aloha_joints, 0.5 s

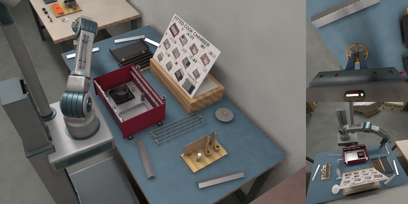R joints -58 64 29 67 -32 56 17, 255 623 83, 1 1 -100, 96 -28 1, 12. Torso joints 542. Base. Camera -10 -899 1252, 30 61 -74, 89 -45 0
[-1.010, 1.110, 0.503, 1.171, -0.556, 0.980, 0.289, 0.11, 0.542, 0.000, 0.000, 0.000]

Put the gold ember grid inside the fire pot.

[-0.826, 0.803, 0.511, 1.597, -0.488, 0.868, 0.365, 0.00, 0.542, 0.000, 0.000, 0.000]
